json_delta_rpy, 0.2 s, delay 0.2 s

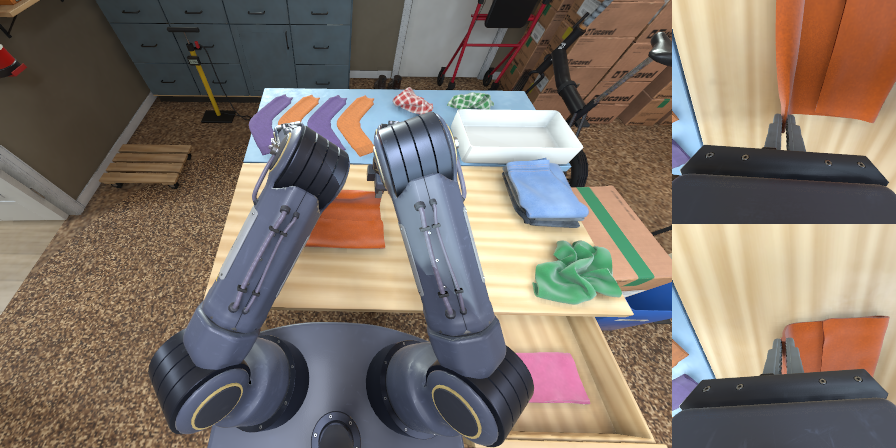R 584 -115 872, 8 0 -100, -100 0 -8, 6. L 580 127 873, 7 0 -100, -100 0 -7, 6. Base. Camera 44 2 1527, 54 2 -84, 3 -100 0

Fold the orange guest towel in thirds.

{"right": {"position": {"x": -20.6, "y": -0.7, "z": 4.4}, "rotation": {"roll": -0.2, "pitch": -3.2, "yaw": 0.0}, "grip": 0.07}, "left": {"position": {"x": -18.9, "y": -0.4, "z": 5.8}, "rotation": {"roll": 0.0, "pitch": -3.7, "yaw": 0.0}, "grip": 0.07}}
